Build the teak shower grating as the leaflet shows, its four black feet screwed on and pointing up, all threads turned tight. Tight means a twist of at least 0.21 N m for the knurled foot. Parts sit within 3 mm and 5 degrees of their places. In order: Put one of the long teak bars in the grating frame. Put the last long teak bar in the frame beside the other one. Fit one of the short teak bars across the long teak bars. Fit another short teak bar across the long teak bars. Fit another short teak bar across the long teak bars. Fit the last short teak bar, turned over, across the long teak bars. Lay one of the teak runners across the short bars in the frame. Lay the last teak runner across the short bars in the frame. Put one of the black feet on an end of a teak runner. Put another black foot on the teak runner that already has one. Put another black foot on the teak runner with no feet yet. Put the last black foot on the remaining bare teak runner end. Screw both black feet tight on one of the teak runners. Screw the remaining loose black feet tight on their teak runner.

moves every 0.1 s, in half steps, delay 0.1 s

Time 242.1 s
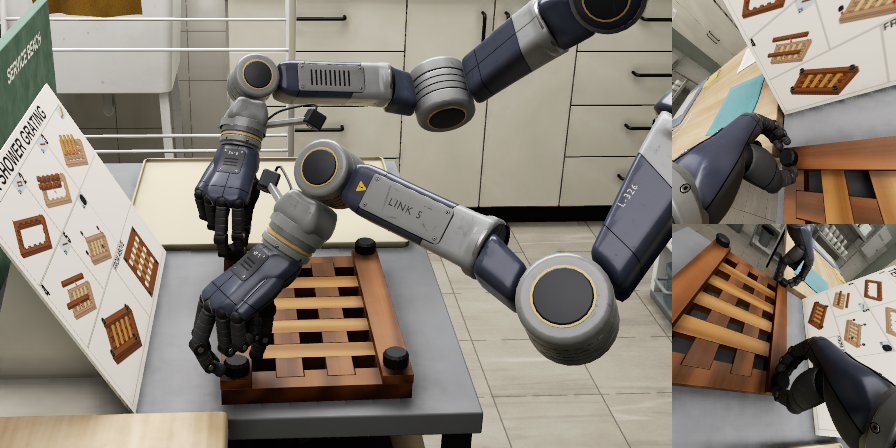C524 R468653579500600500477500403021t514529624i524563625m506567625r490543555l478542550e542613633 L475653504500600500585500552030t515476624i523430625m506431625r490459566l479461559e561617471

Lt500494501i500505500m500499500
Lt500493498i500502499m500505497
Rt503526491m500485494 Lt502478492i498509496m500513494r500500497l500499498
Lt504466485i497517494m499520492l501500497
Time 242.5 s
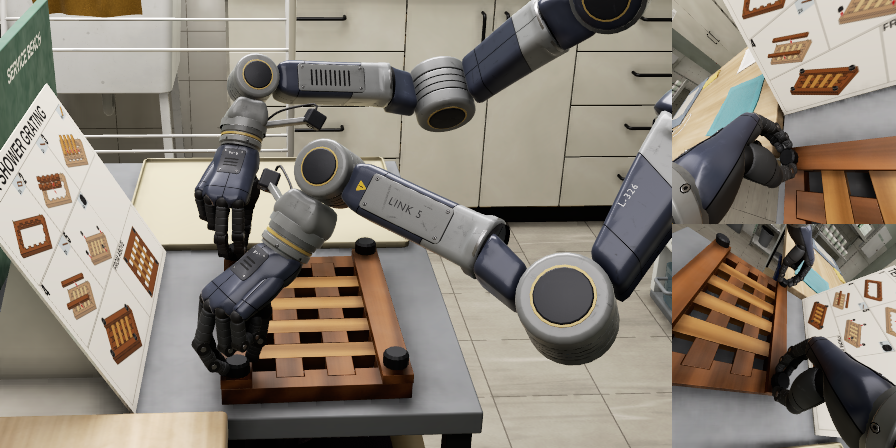C524 R468653579500600500477500403021t515529624i524563625m506567625r490543555l478542550e542613633 L475653504500600500585500552022t515472624i524436625m506434626r490460565l479461559e561617471

L502498499m499519492r500500497l501500497
Li498517494r500500497l501499497
Lt504464484i498519493m500520491r500500497l501500497
Lt504462482m500521490r500500497l500500498
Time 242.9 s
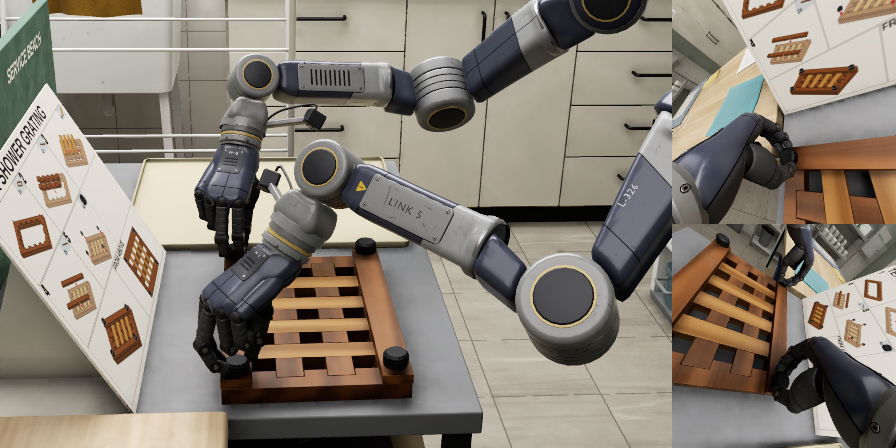C524 R468653579500600500477500403021t515529624i524563625m507566625r490543555l478542550e541613633 L475653504500600500586500552020t515471624i525437625m505435625r490460561l479460555e561617471

Lt503469487i497515494m500518492r500500497l500500498
Lt503473490i496513496m500516494l500499498
L503498501500502500500t503467486i496516494m499519492r500499498
L503498501500516500500t503472489i497513495m499516493r500499498l500499499
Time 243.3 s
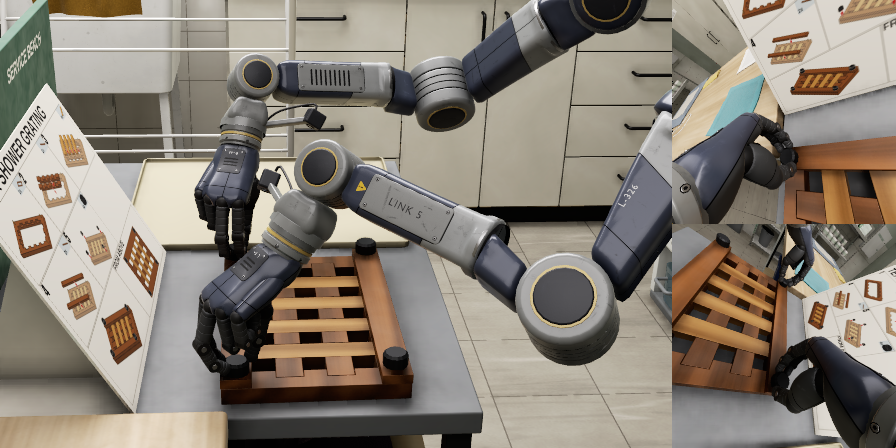C524 R468653579500600500477500403021t515529624i524563625m507566625r490543555l478542550e541613633 L475653504500600500586500551020t515471624i524437625m506434626r490460558l479460552e561617471

L502498499500530500500m499516493l500499499
L502498499500538500500t502471489i497515495m500517493r499499499
L503498501500536500500t501467486i497517494m500518492l500499499
Rt503526490m499486494 L503498501500522500500t500464483i497519492m500519491r500499499
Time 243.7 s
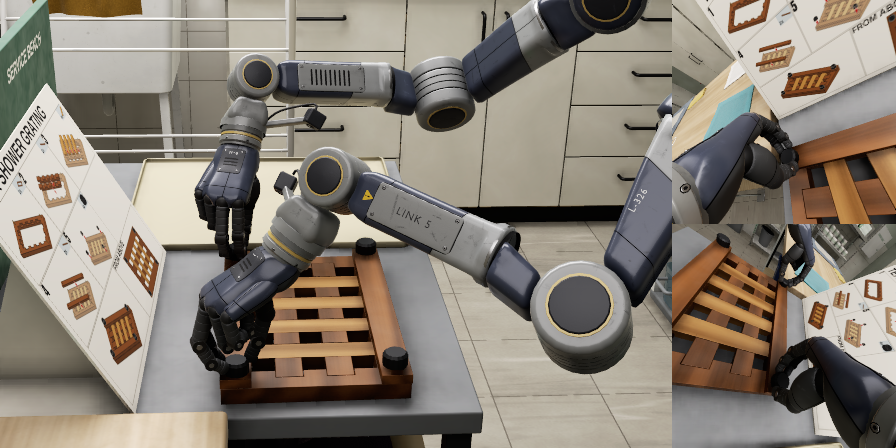C524 R468653579500600500477500403021t515529624i524563625m507566625r490543555l478542550e541613633 L475653504500600500596500529020t520471624i523436625m506436625r490459557l478459551e564618467

Lt499462482i497521492r500498499
Lt498465484i498518493m500518492
L504498498t496473489i499513496m500515494
L504498498500502500500
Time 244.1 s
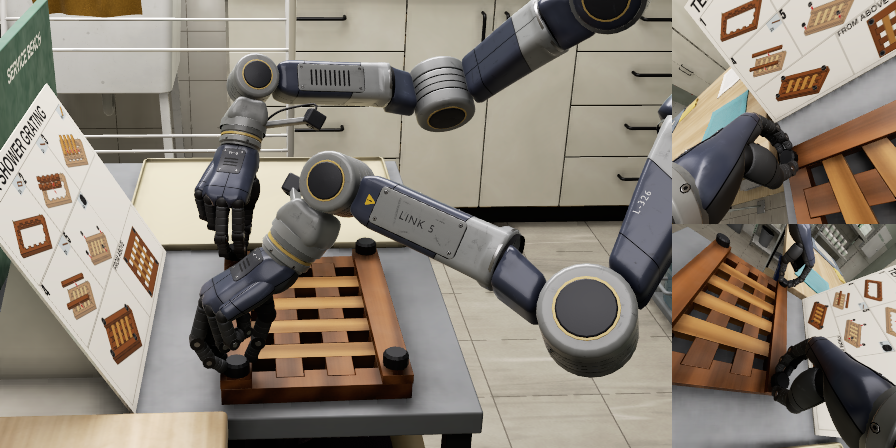C524 R468653579500600500477500403021t515529624i524564625m507566625r490543555l478542550e541613633 L475653504500600500597500526019t519471624i524438625m507435626r490457556l478458551e565618467

L504498498500508500500t497469487i497513495m499517492
L502498499500514500500t498466484i497515494m499519491
Lt498462482i497517493m499520490
L502498499501504502500
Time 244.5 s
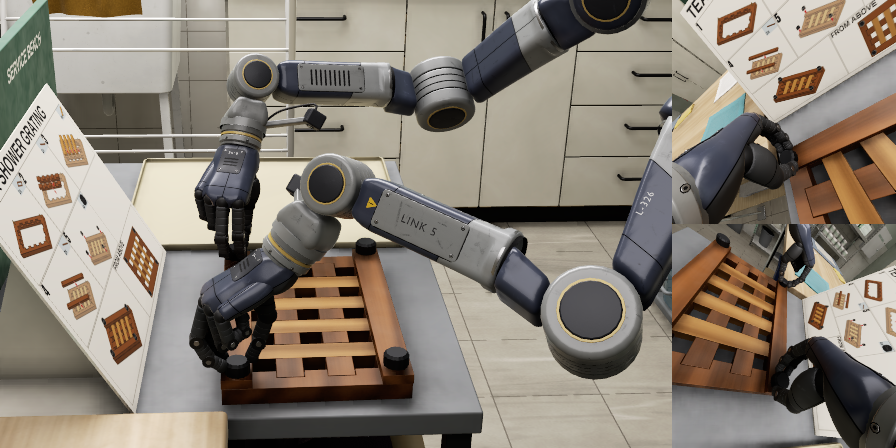C524 R468653579500600500477500403021t515529624i524564625m507567625r490543555l478542550e541613633 L475653504500600500598500520018t519471624i524439625m507435626r490457556l478458551e566618466

Li497516494
Lt497463482
L504498498500502500500
L504498498500508500500e498492490
L502498499500514500500
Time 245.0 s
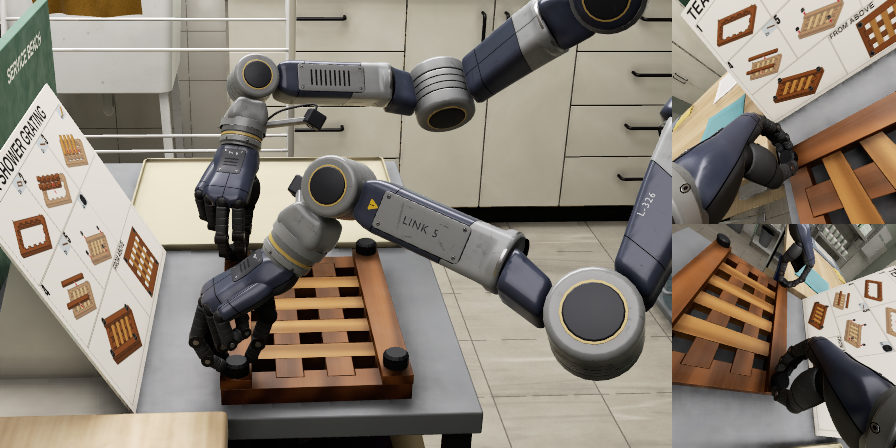C524 R468653579500600500477500403021t516530624i524564625m507567625r490543555l478542550e541613633 L475653504499600500598501518018t519470624i524439625m508435626r490457556l478458551e566618465

L502498499500512500500
hold
Lt495463482
hold
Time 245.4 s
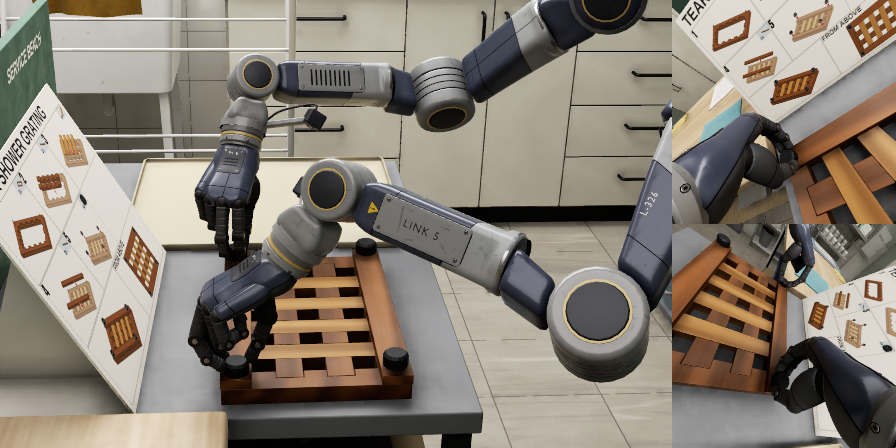C524 R468653579500600500477500403021t516530624i524564625m507567625r490543555l478542550e541613633 L475653504499600500599501513018t520470624i524439625m508435626r490457556l478458551e566617464

L503498501500496500500t496472489i497512496m498516494
L504498500500472500500t498490497i499504499m499506498
L504498500500448500500t500501500i500499500m500499500
L502498499500460500500t501502500i500498500m501498500
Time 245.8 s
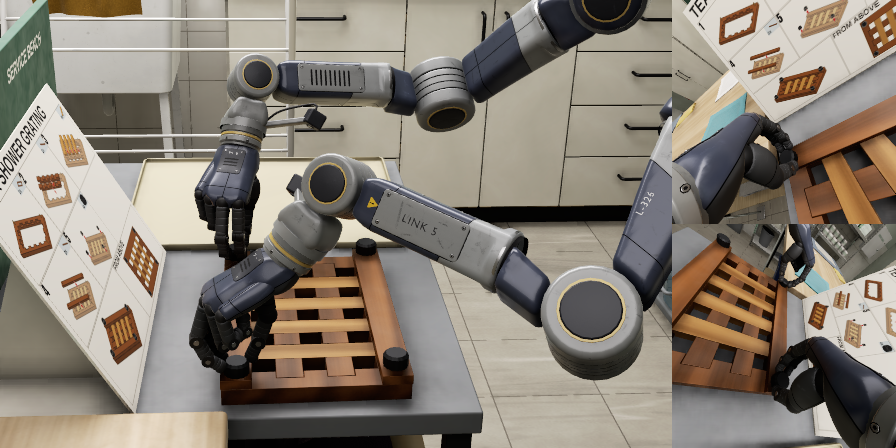C524 R468653579500600500477500403021t516530624i524564625m507567625r490543555l478542550e541613633 L475653504499600500595501533021t518472624i524438625m507433626r490457556l478458551e564618468

Rt504529488i497487496m499483493 Lt502502500i500497500m501498500
Rt505533485i497484494m499481491 L505500496t501503500i500496500m501497500
Rt505536483i496483493m499479490 L506500493500494500500t498506500i500492500m499495499r500502503l500502504
L505500496502466499500t496505500i499492500m499497499r500503504l500501503
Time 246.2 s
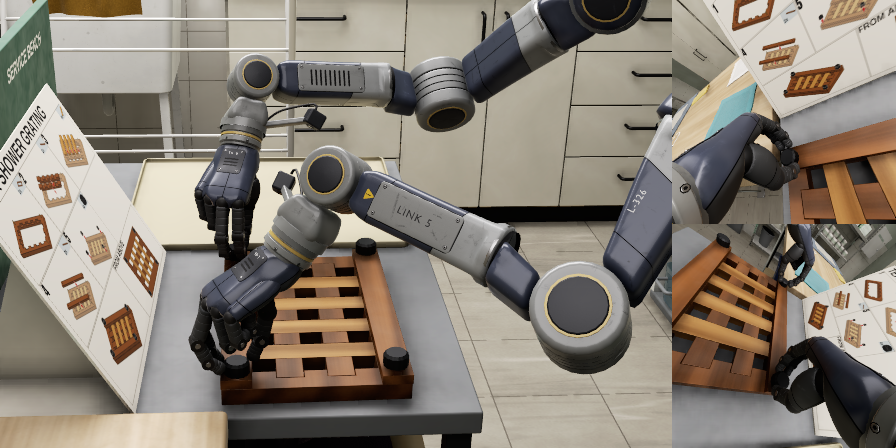C524 R468653579500600500477500403020t516530624i524564625m507567625r490543555l478542550e541613633 L476653503499600500591501540030t519476624i524432625m508429626r490458557l478459552e564618469

Ri497483494m498480491 L503498501502438499500t496503500i499496500r500501505l501502506e458488539
Rt504533485i498485495m498482492 L502498504500424500500m499500500r500501503l501501504
Rt503526490i498489497m498485494 L501498502497422499500t499500500l500500503
Rt503529488i497487496m499483493 L501498502499422498500r500500502l500500502
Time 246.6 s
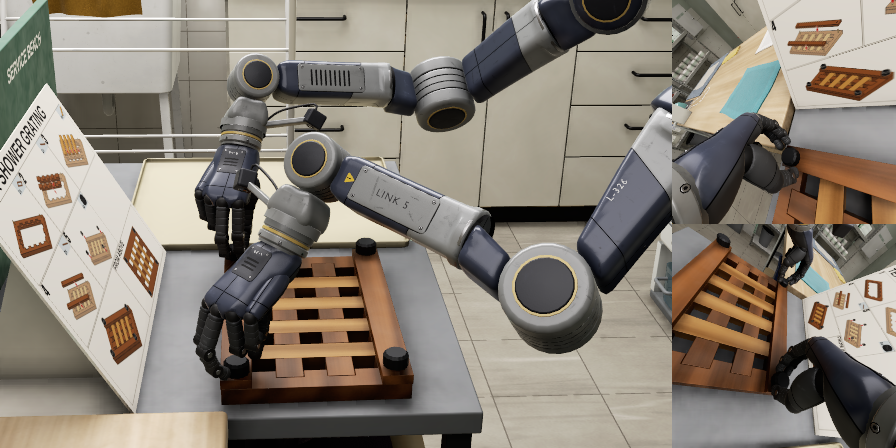C524 R468653579500600500477500403020t517530624i524564625m507567625r490543555l478542550e541613633 L476653503500600500559500581036t516479624i524428625m506428625r490460562l479461557e555616479

Rt503532486i497484495m499481492 L503498501500426500500t499499500r500500502e452470557
Rt503535483i498482493m499480490 L504498500498454501500r500500502
Lr500500502l501500501
Rt502529488i498486495m499483493 Lr500500502
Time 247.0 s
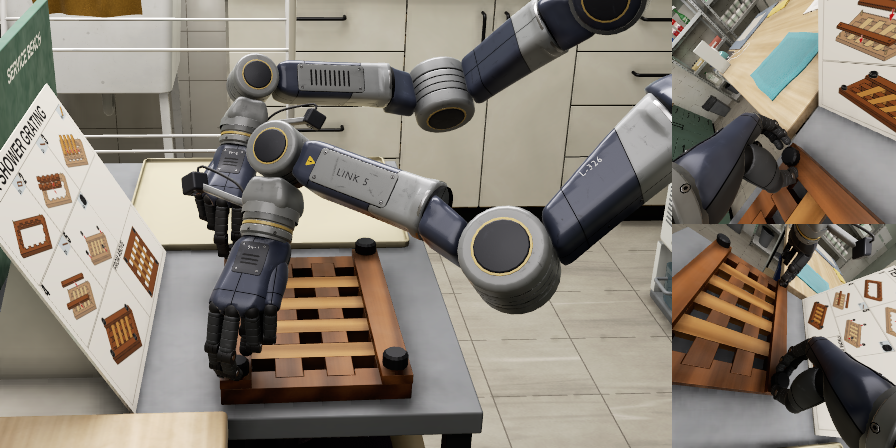C524 R467653579500600500477500403019t517530624i524564625m506566625r490543555l478542550e541613633 L476653503500600499527500596035t515478624i524428625m506428625r490460564l479461559e548612487

Rt501525491i497489497m500485494 Lt500497500i500503500m500504500r500500502
Lt500489500i500511500m500512500
Rt501525490 Lt500489500i500511500m500512500
Lt500496500i500505500m500506500
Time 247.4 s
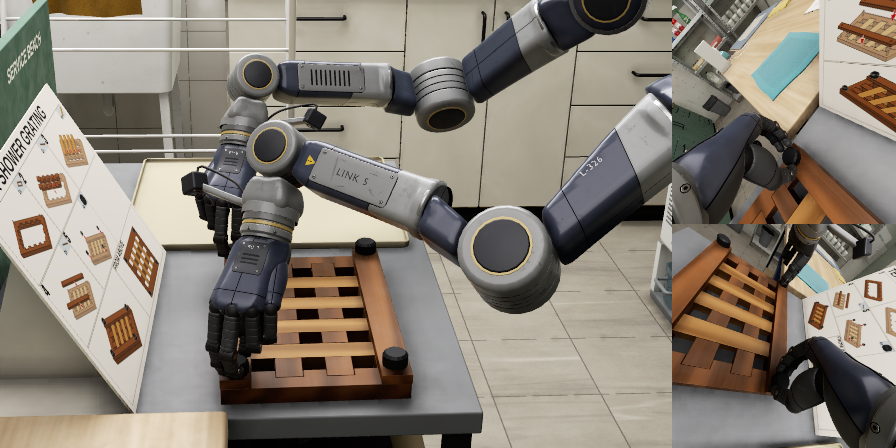C524 R468653579500600500477500403020t516530624i523564625m506566625r490543555l478542550e541613633 L476653503500600499527501596023t515473625i524434626m506436626r490460566l479461559e548612487

Lt501492498i499504499m500503498
Lt503477492i498511496m499510494r500500497l500500498
Lt505463484i497518493m499517491
Lt505461482i497520492m499518491r500500497l501500497
Lt505461482i497522492m500518492r500500497
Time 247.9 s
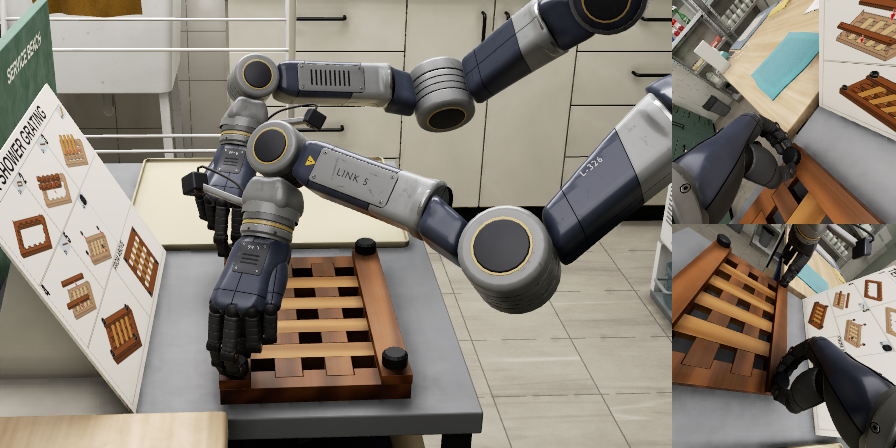C524 R468653579500600500477500403020t516530624i523564625m506566625r490543555l478542550e541613633 L476653503500600499528500596020t515471624i524434626m506438625r490460563l479461557e548612487

Rt500525490 Lr500500497l501500498
Lr500500497l500500498
Lt505462482m498518491r500500497l500500498
hold
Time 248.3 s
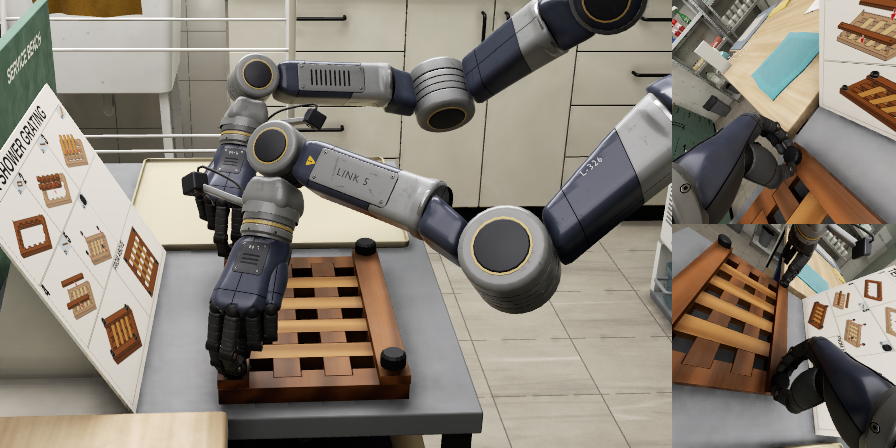C524 R468653579500600500477500403020t516530624i523564625m506566625r490543555l478542550e541613633 L476653503500600499527501596019t515471624i525435626m507438625r490460560l479461555e548612487

Li495523491r500499498l500499498
hold
L501500497
Lm500516492r499499499l500499499
hold
Rt499525490i499489496
